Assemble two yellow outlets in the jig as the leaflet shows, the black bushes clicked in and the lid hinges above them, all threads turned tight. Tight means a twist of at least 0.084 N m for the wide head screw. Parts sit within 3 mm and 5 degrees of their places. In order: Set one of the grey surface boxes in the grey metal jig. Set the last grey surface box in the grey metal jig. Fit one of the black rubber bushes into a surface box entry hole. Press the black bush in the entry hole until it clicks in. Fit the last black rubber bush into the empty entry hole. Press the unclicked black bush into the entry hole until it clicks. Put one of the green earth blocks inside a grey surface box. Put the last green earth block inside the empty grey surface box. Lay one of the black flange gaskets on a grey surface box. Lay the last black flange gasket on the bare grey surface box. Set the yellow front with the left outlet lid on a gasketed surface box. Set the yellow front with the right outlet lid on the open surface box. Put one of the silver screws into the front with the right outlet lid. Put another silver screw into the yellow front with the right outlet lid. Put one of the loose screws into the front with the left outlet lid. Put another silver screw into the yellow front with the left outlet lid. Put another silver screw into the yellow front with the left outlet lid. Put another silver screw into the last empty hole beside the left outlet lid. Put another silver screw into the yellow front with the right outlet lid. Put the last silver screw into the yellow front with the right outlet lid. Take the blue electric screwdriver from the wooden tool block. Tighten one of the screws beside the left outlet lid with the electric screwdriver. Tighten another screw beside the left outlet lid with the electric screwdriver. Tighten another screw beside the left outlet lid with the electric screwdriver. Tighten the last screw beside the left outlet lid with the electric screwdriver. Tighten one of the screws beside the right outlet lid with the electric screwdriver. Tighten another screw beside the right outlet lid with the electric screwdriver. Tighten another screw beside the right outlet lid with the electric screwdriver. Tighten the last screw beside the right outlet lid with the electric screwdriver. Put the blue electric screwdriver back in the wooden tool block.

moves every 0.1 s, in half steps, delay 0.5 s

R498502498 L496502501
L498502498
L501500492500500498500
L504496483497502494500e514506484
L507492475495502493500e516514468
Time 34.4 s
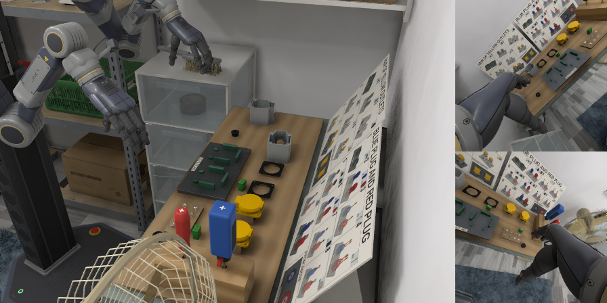C534 R441627460500600500585500447096t515488623i521606624m504606625r487607622l472604602e369635485 L470623552500600500415500553096t515512623i521394624m504394625r487393622l472396602e413627610

L509492464495502491500e519518459
R496502501 L508494458493502491500e518520451
L506494455493502491500e512524442
L504498453493500491500e505524437
L497506452493500493500e497524434
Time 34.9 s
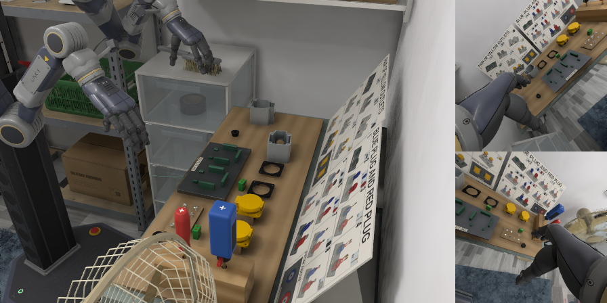C534 R442627460500600500585500447096t515488623i521606624m504606625r487607622l472604602e369635485 L471623549502600499416503554096t515512623i521394624m504394625r487393622l472396602e415629606

L492512455494500497500e487524435
L486520459e479520438
L481528466500498502500e472516445
L478534475503498504500e470514456
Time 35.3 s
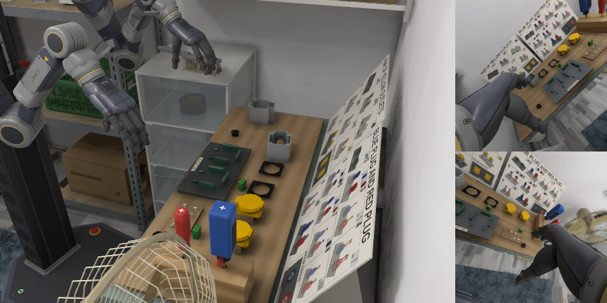C534 R441627460500600500585500447096t515488623i521606624m504606625r487607622l472604602e369635485 L474621538509599493417512554096t515512623i521394624m504394625r487393622l472396602e416634593

L475536481505498505500e469510464
L474536487507498507500e470506474
L475534493507498505500e473504481
L477528497506500503500e480504489
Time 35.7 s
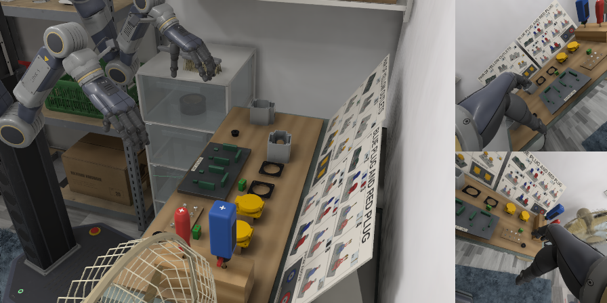C534 R441627460500600500585500447096t515488623i521606624m504606625r487607622l472604602e369635485 L472624530510599490417514554096t515512623i521394624m504394625r487393622l472396602e409640579

L484520498506500503500e491502493
L490512499
hold
hold
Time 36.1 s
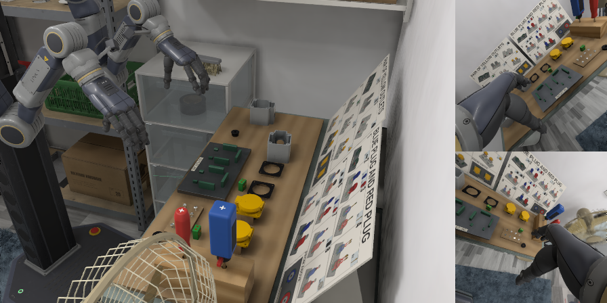C534 R441627460500600500585500447096t515488623i521606624m504606625r487607622l472604602e369635485 L467632526505600495415507552096t515512623i521394624m504394625r487393622l472396602e400642572

L498502500
hold
hold
hold
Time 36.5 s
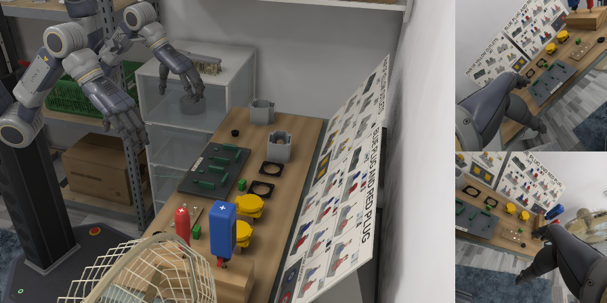C534 R441627460500600500585500447096t515488623i521606624m504606625r487607622l472604602e369635485 L464635526504600498415504553096t515512623i521394624m504394625r487393622l472396602e397642571

L496502501
L494504501
hold
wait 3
R495500495
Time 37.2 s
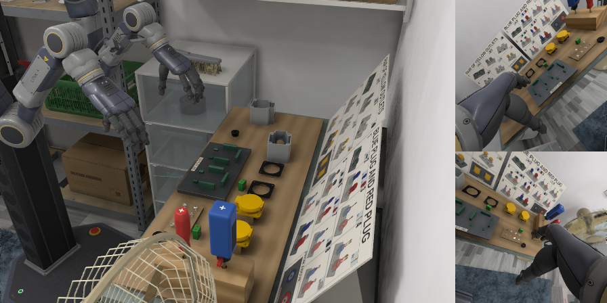C534 R441627460500600500585500447096t515488623i521606624m504606625r487607622l472604602e369635485 L464635526504600497415505553096t515512623i521394624m504394625r487393622l472396602e396642571

R492500487498500498500
R487502478496502499500e495504480
R482504470496502499500e490506469
R477504465494502497500e486508468
R473506461494502497500e480508468
R466510460494500499500e475508467 L498500500
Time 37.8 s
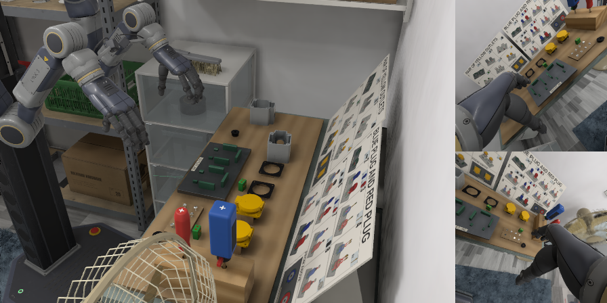C534 R441627459500600499585500447096t515488623i521606624m504606625r487607622l472604602e369635484 L464635526504600497415505553096t515512623i521394624m504394625r487393622l472396602e396642571

R463512463494500501500e469508468
R459514467496500501500e466508470
R456514472e460508475
R455516478498500500500e459508481
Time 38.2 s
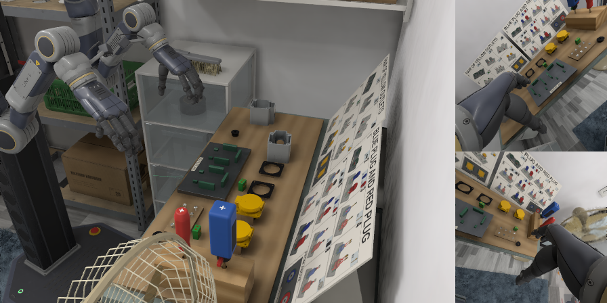C534 R436628451502600495584496446096t515488623i521606624m504606625r487607622l472604602e364637477 L464635526504600498415505553096t515512623i521394624m504394625r487393622l472396602e396642571

R456516486500500500500e460508487
R458516492502498500500e462506491
R461514497504498499500e467504496
R466512503504498499500e472504502
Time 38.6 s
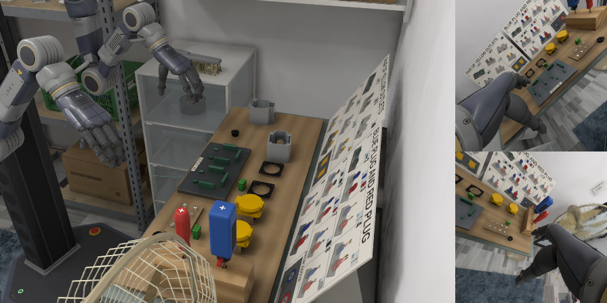C534 R429630444501600492584494446096t515488623i521606624m504606625r487607622l472604602e355640471 L464635526504600497415505553096t515512623i521394624m504394625r487393622l472396602e396642571

R471510506506498499500e476502503
R477508507506500497500e482502502
R481506507504500497500e488502502
R487504506504500499500e494500499
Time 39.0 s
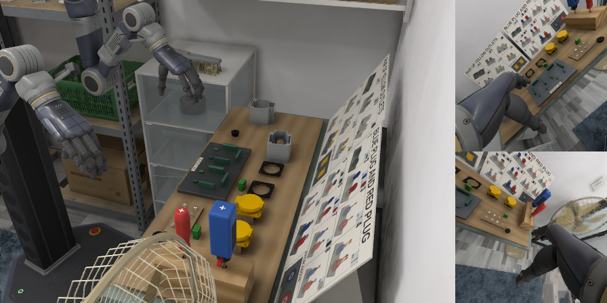C534 R420633441502600492584494447096t515488623i521606624m504606625r487607622l472604602e345641471 L464635526504600498415505553096t515512623i521394624m504394625r487393622l472396602e397642571

R492502503e499498496
Re501500496
hold
R498502502
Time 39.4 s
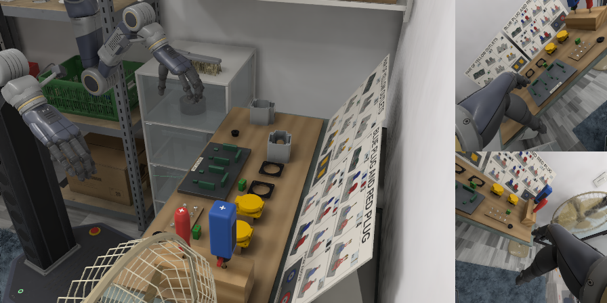C534 R414635443503600497585495447096t515488623i521606624m504606625r487607622l472604602e339642473 L464635526504600498415505553096t515512623i521394624m504394625r487393622l472396602e397642571

hold
hold
hold
hold
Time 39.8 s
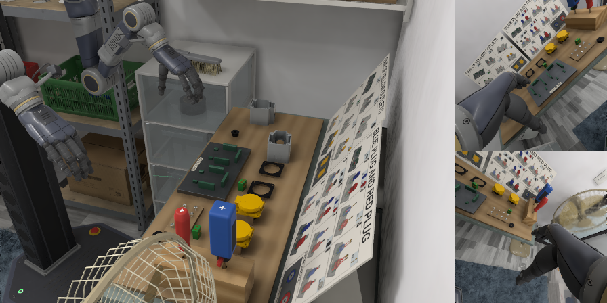C534 R413635443503600498585496447096t515488623i521606624m504606625r487607622l472604602e338642474 L464635526504600498415505553096t515512623i521394624m504394625r487393622l472396602e396642571

R496504501
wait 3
B505501505
B516504516
B529507530
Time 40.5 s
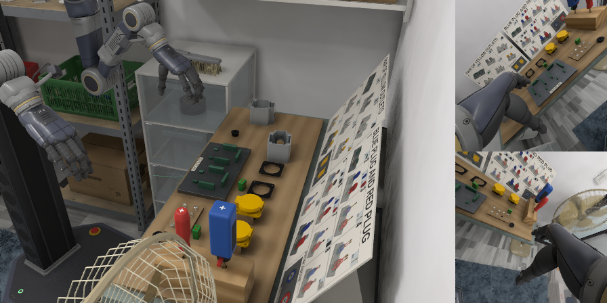C534 R413635443503600498585496447096t515488623i521606624m504606625r487607622l472604602e338642474 L464635526504600498415505553096t515512623i521394624m504394625r487393622l472396602e396642571

B540510541
B546511547
B548512548
B544511545
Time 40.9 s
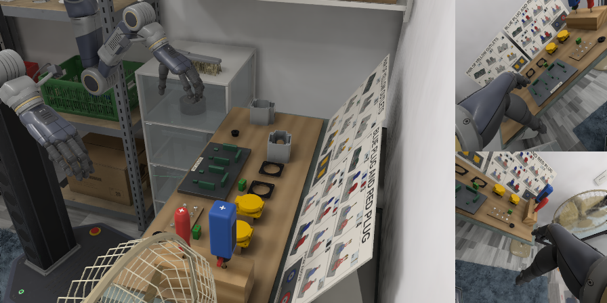C534 R416635444504600498586495449096t515488623i521606624m504606625r487607622l472604602e342642473 L466635528504600498414505551096t515512623i521394624m504394625r487393622l472396602e399642571

B535509537
B523506525
B510503511
hold
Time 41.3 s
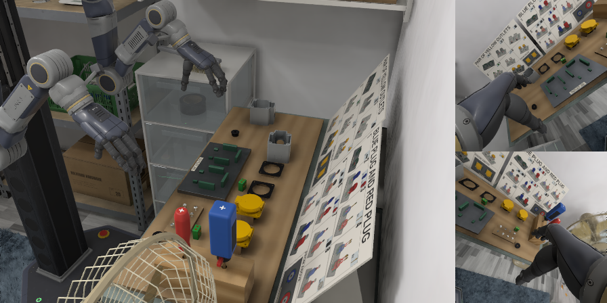C534 R449636448503600498592496461096t515488623i521606624m504606625r487607622l472604602e370642467 L487635538504600498408504539096t515512623i521394624m504394625r487393622l472396602e412642572

hold
hold
hold
hold
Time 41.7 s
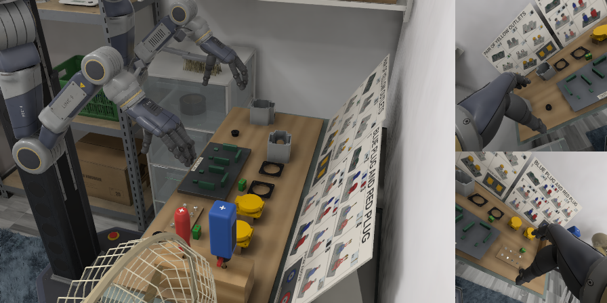C534 R467635454503600498595496469096t515488623i521606624m504606625r487607622l472604602e386642466 L497635547504600498405504531096t515512623i521394624m504394625r487393622l472396602e419642574

hold
hold
hold
hold
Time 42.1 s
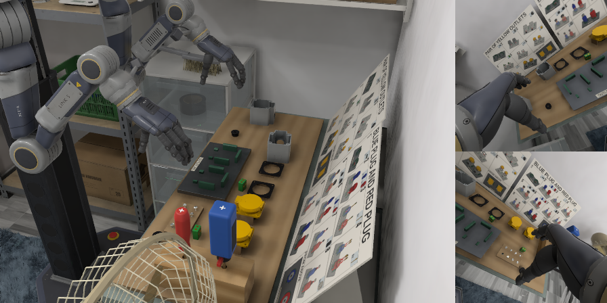C534 R465635453504600499595496469096t515488623i521606624m504606625r487607622l472604602e386642466 L495635546504600499405505531096t515512623i521394624m504394625r487393622l472396602e420642574

E499500
E484503
E457507
E430511
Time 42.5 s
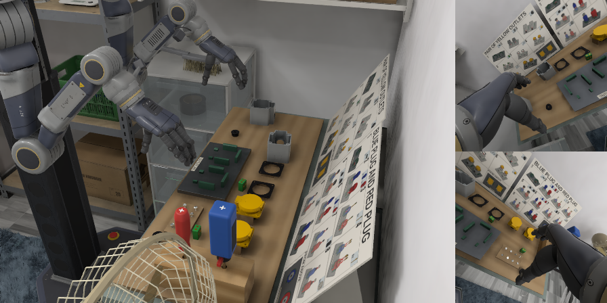C534 R466635453504600499595496469096t515488623i521606624m504606625r487607622l472604602e386642466 L496635546504600499405505531096t515512623i521394624m504394625r487393622l472396602e420642574

E418512
E429511
E455507
hold
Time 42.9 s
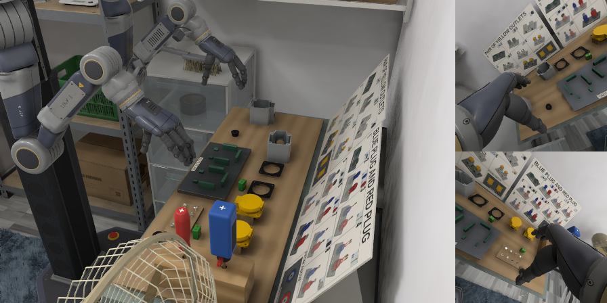C534 R466635453504600499595496469096t515488623i521606624m504606625r487607622l472604602e386642466 L496635546504600499405505531096t515512623i521394624m504394625r487393622l472396602e420642574

hold
hold
hold
hold
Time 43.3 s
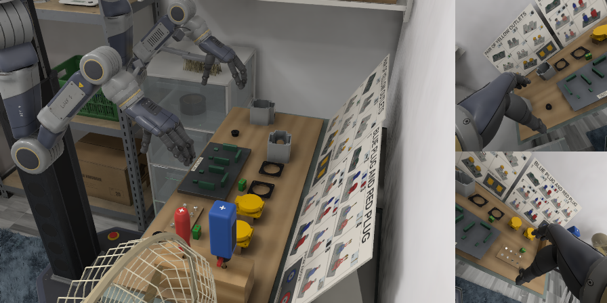C534 R466635453504600499595496469096t515488623i521606624m504606625r487607622l472604602e386642466 L496635546504600499405505531096t515512623i521394624m504394625r487393622l472396602e420642574

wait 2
Lr500504501
Li501500500m501500500r500524499l501512505
Li502500500m502500500r501557481l505543504
Li502500500r502559455l507562480
Lr502537451l505549456
Ll503521459
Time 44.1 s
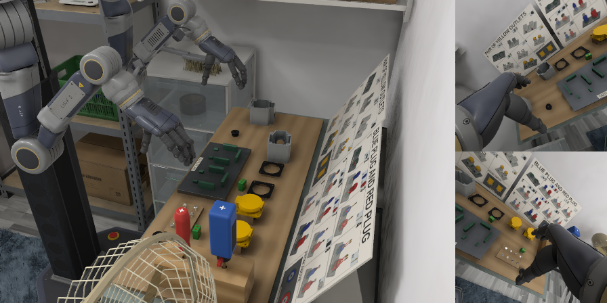C534 R466635453504600499595496469096t515488623i521606624m504606625r487607622l472604602e386642466 L496635546504600499405505531096t515512623i521394624m504394625r487393622l472396602e420642574

Lr501501489
Ll500499492
L503504497500504500500t500498501i501501501m500502500r501500498l501500497
L517508488500518500500r500500498
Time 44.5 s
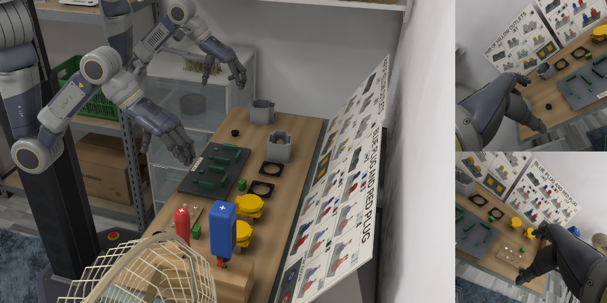C534 R466635453504600499595496469096t515488623i521606624m504606625r487607622l472604602e386642466 L496635546504600499405505531096t515512623i523395624m506394625r489457590l478453595e420642574

L530514482500532500500t500499500r500499496l500500499
L535518479500536500500
L537516478500536500500r500500498
L535516479500538500500l500499499
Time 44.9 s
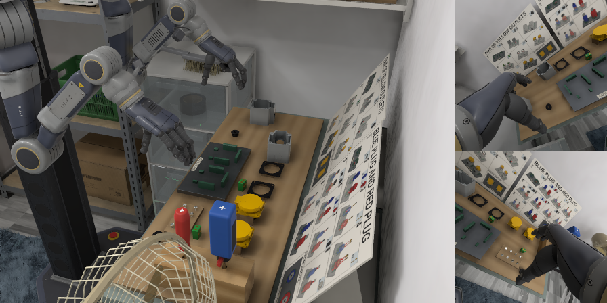C534 R466635453504600499595496469096t515488623i521606624m504606625r487607622l472604602e386642466 L496635546504600498405504532096t515512623i523394624m506394625r490461570l479462561e420642574

L535516477500538500500
L537516476500536500500
L537516476500536500500
L535516477500538500500
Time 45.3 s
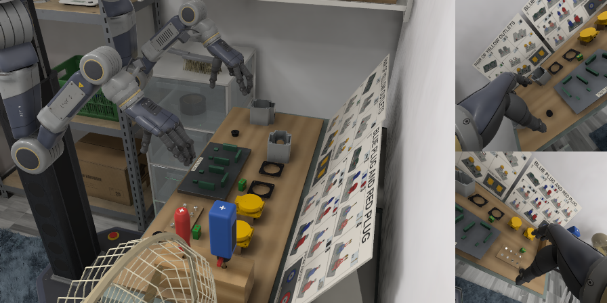C534 R466635453504600499595496469096t515488623i521606624m504606625r487607622l472604602e386642466 L503638542503600498415504552096t515511623i524397625m506396625r490460566l479462561e429641577

L535516477500538500500
L537516476500536500500
L537516476500536500500
L535516479502536499500
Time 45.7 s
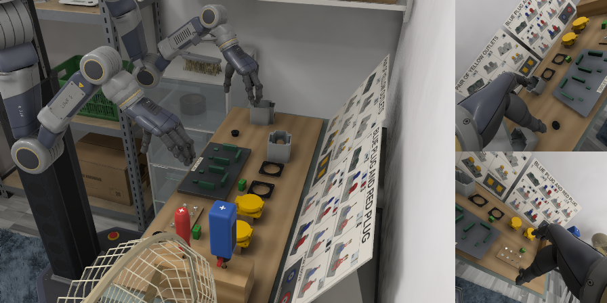C534 R466635453504600499595496469096t515488623i521606624m504606625r487607622l472604602e386642466 L512641537502600498433503575096t515511623i524397625m506396625r490460566l479461560e439638580

L535516477502538499500
L537516476500538500500
L537514476500536500500
L535514477500536500500
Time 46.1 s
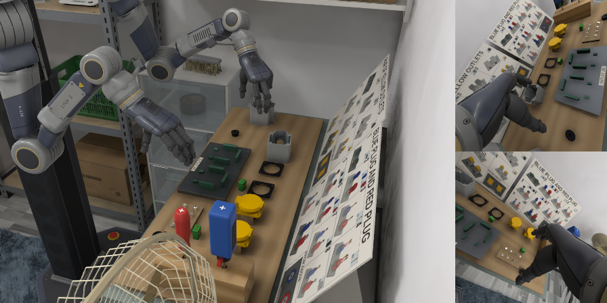C534 R466635453504600499595496469096t515488623i521606624m504606625r487607622l472604602e386642466 L520645531501600498458502591096t515511623i524397625m506396625r490460566l479461560e451633581

L535518477499536498500
L535524479501536498500
L530528482502532499500
L515532489500518500500
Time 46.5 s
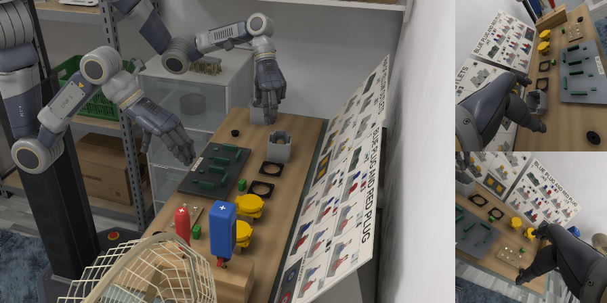C534 R466635453504600499595496469096t515488623i521606624m504606625r487607622l472604602e386642466 L529648526500600499486501599096t515511623i524397625m506396625r490460566l479461560e464624580

L503532497499506498500
L498524501
L498512501
L498506501
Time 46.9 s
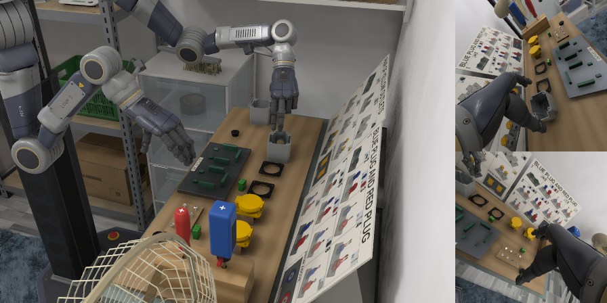C534 R466635453504600498595496469096t515488623i521606624m504606625r487607622l472604602e386642466 L537652521500600500514500599096t515511623i524397625m506396625r490460566l479461560e476613574

hold
hold
hold
hold
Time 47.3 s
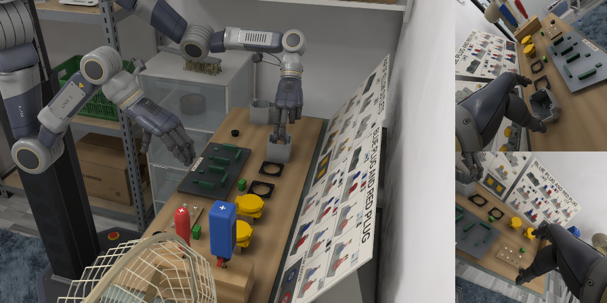C534 R466635454504600499595496469096t515488623i521606624m504606625r487607622l472604602e385642466 L538658520500600500519500598096t515511623i524397625m506396625r490460566l479461560e476613572

hold
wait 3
L498516501
L498530501
L496536501
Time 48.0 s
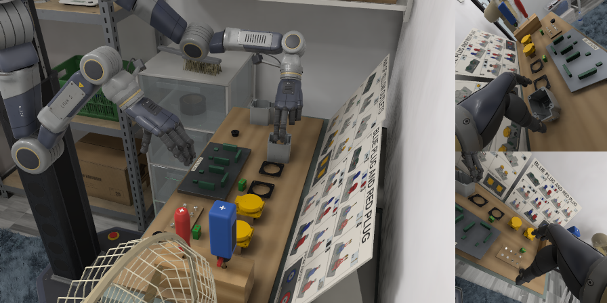C534 R466635453504600499595496469096t515488623i521606624m504606625r487607622l472604602e386642466 L538658520500600500519500598096t515511623i524397625m506396625r490460566l479461560e476613572

L496534501
L496534501
L498530501
L498516501
L500504500500500500500
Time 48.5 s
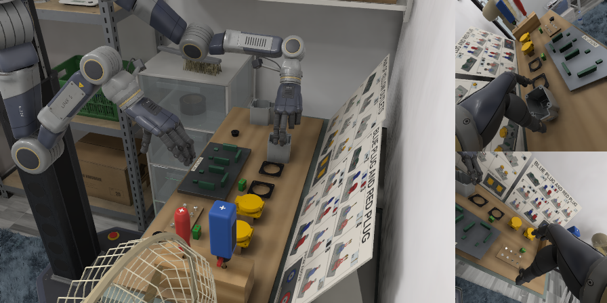C534 R466635453504600499595496469096t515488623i521606624m504606625r487607622l472604602e386642466 L538664520500600500519500598096t515511623i524397625m506396625r490460566l479461560e475613572

hold
L498500501
Lt500491501i500503500m500504500
Lt500484501i500510500m500512500
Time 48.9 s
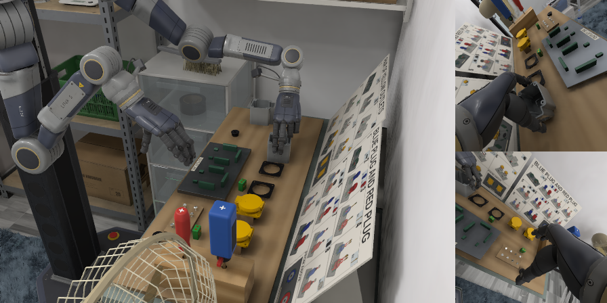C534 R466635453504600499595496469096t515488623i521606624m504606625r487607622l472604602e386642466 L538669520500600500519500598096t515511623i524397625m506396625r490460566l479461560e475614571

Lt500485501m500512500
Lt500494500i500506499m500512500
Lt500496501i500496500m501500500
Lt500487501i499500502m500503500r500499498l500500498
Lt500477500i499504502m500506500r500500497
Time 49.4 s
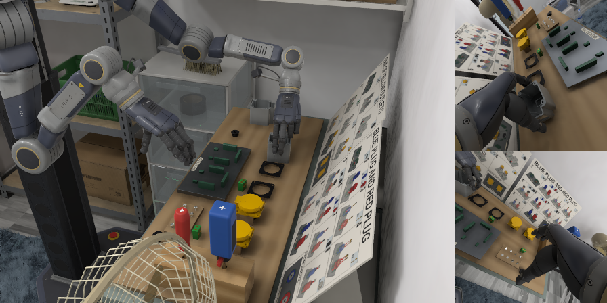C534 R466635453504600499595496469096t515488623i521606624m504606625r487607622l472604602e386642466 L538669520500600500519500598091t515506624i524401626m506398625r490460566l479461560e475614571

Lt501478499i499509501m500510499r500500497l501500497
Li500510501m500511499r500500497
Lr500500497l501499498
Lm500512500r500500497l501500498
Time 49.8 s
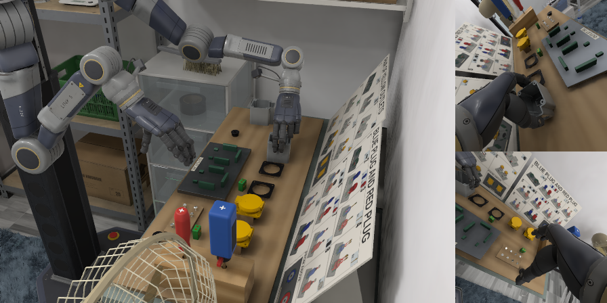C534 R466635453504600499595496469096t515488623i521606624m504606625r487607622l472604602e386642466 L538669520500600500519500598078t515498625i524404626m506406625r490460566l479461560e475614571

Lr500500497l500500498
hold
L498498501r500499497l500500498
L498480501
L496458501500498500500
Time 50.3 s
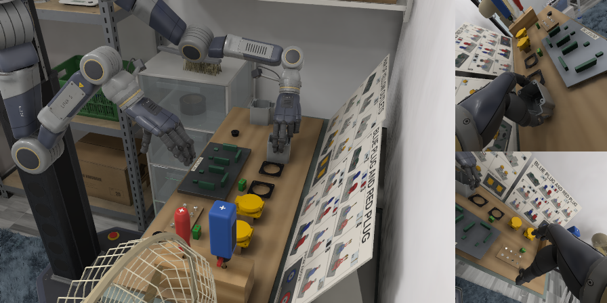C534 R466635453504600499595496469096t515488623i521606624m504606625r487607622l472604602e386642466 L538669520500600500519500598075t515495625i524405626m506406625r490460561l479460556e475614571

L485448498500486500500r499499499l500499499e487516525
L469448495500474500500
L461450495500468500500
L461456495500464500500r500499499l500499499
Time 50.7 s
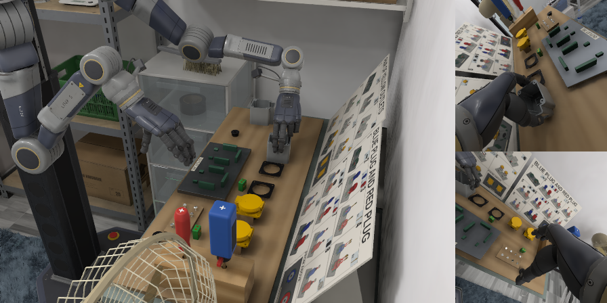C534 R466635453504600499595496469096t515488623i521606624m504606625r487607622l472604602e386642466 L538669520500600500519500598075t515495625i524405626m506406625r491460558l479460553e475614571

L461466495500462500500
L460474493500462500500
L462482493500464500500
L460488493500464500500
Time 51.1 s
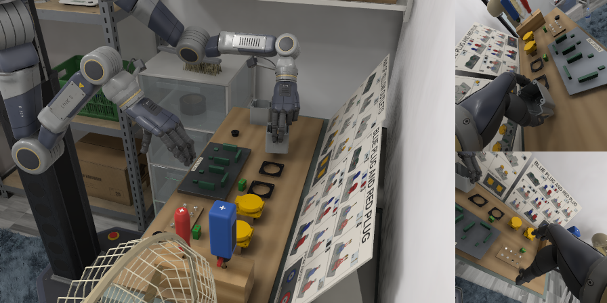C534 R466635453504600499595496469096t515488623i521606624m504606625r487607622l472604602e386642466 L534657520500600500505500600075t515495625i524405626m506406625r490459557l479459552e469621577

L461494495500462500500
L461498495501462502500
L461500495501464502500
L460500493500464500500
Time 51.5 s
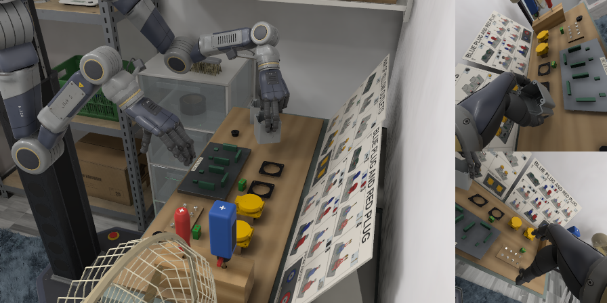C534 R466635453504600499595496469096t515488623i521606624m504606625r487607622l472604602e386642466 L526650519500600500477500597075t515495625i524405626m506406625r490458556l478459551e458629578

L461502495500464500500
L461504495500464500500
L460506493500464500500
L461508495500464500500
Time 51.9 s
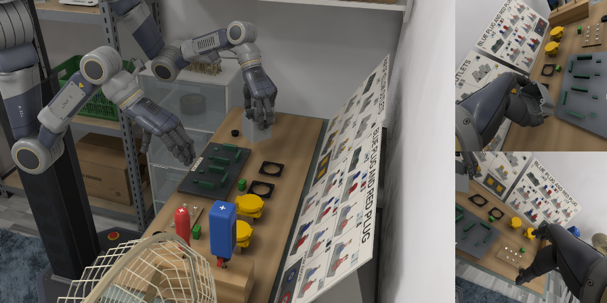C534 R466635453504600499595496469096t515488623i521606624m504606625r487607622l472604602e386642466 L517649517500600500450500587075t515495625i524405626m506406625r490458556l478459551e448635577

L461512495500464500500
L461516495500462500500
L463520495502464499500
L465524494502466501500
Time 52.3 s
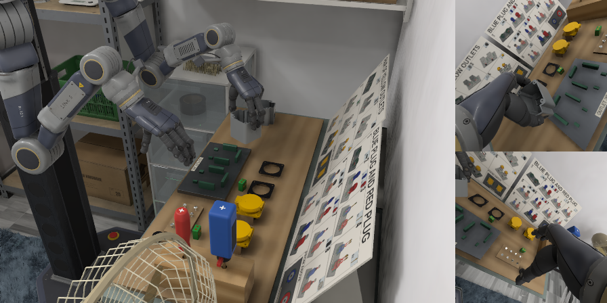C534 R466635453504600499595496469096t515488623i521606624m504606625r487607622l472604602e386642466 L509649516500600500428500569075t515495625i524405626m506406625r490458556l478459551e437639575

L476528497500478500500
L487532500500490500500
L494524502
L498512501500498500500
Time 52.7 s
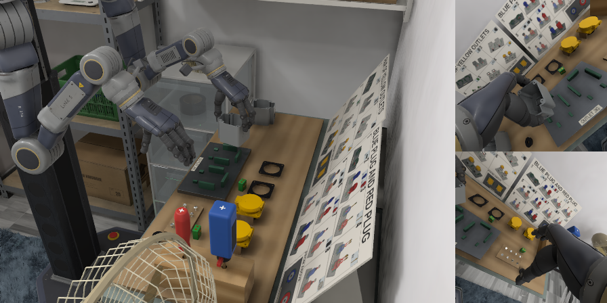C534 R466635453504600499595496469096t515488623i521606624m504606625r487607622l472604602e386642466 L501652515500600500411501546075t515495625i524405626m506406625r490458556l478459551e427641573

L499508502
L498504501
hold
hold
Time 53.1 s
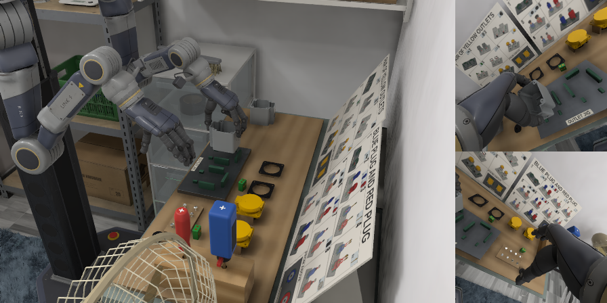C534 R466635453504600499595496469096t515488623i521606624m504606625r487607622l472604602e386642466 L496658514500600500406500533075t515496625i524405626m506406625r490458556l478459551e422642573

hold
hold
hold
hold
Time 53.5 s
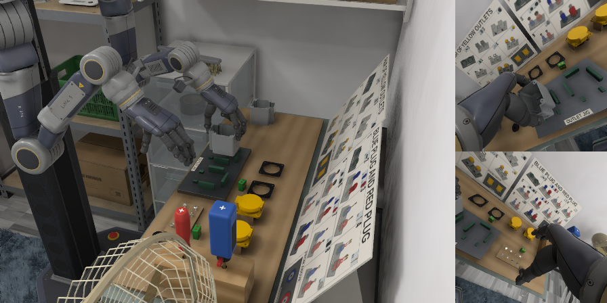C534 R466635453504600499595496469096t515488623i521606624m504606625r487607622l472604602e386642466 L497658514500600500405500532075t515496625i524405626m506406625r490458556l478459551e422642573

L499500502
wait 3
L498502501
hold
Li500507501m499511500r500499500
hold
hold
L498510501
L496520499501498502500
L496524499
L496524499
L498524501
L499522502
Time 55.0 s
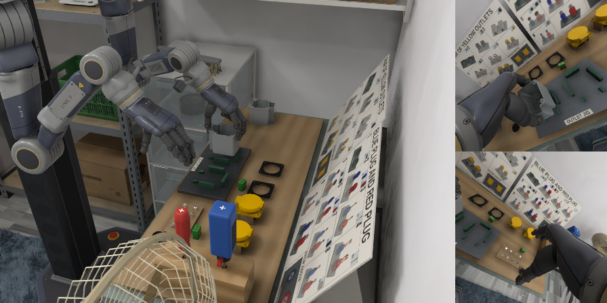C534 R466635453504600499595496469096t515488623i521606624m504606625r487607622l472604602e386642466 L497659514500600500405500532075t515495625i524405626m506406626r490457556l478459551e421642573

L499514502
hold
hold
Lt500490500i500504501m499506500
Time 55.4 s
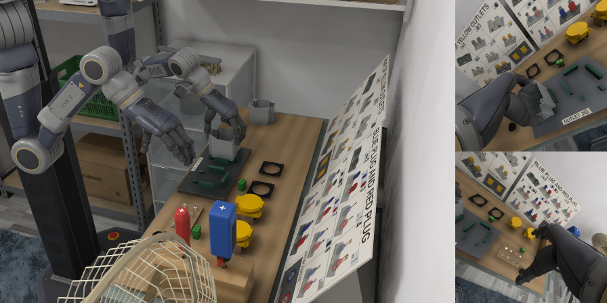C534 R466635453504600499595496469096t515488623i521606624m504606625r487607622l472604602e386642466 L496664514499600500405499531075t515495625i524405626m506406626r490457556l478459551e419642574

Lt500501500i500501500m500501500
Lt500501500i500499500m500498500
Lt500502500i500497500m500497500
Lt500503500i500496500m500496500
